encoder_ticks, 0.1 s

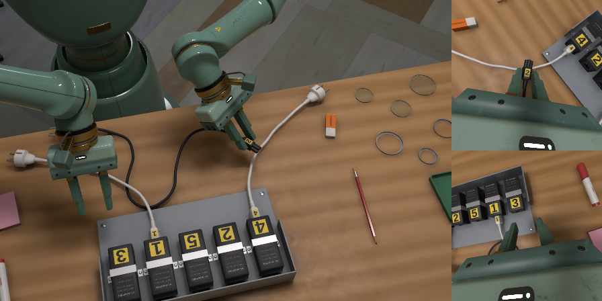R joints 107 27 -101 87 -144 85 54, 673 -147 908, 54 -10 -83, -19 -98 -1, 38. L joints 84 28 -78 96 77 -119 -49, 630 179 869, 52 30 -80, 50 -87 0, 20. Torso joints 233. Camera 1150 -121 1768, -48 24 -84, 41 91 2
3261,2352,899,3036,412,3014,2666,38,3001,2370,1160,3135,2921,696,1494,20,233

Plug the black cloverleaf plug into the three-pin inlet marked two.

3261,2351,899,3036,412,3014,2666,38,2997,2340,1168,3088,2850,819,1325,0,233
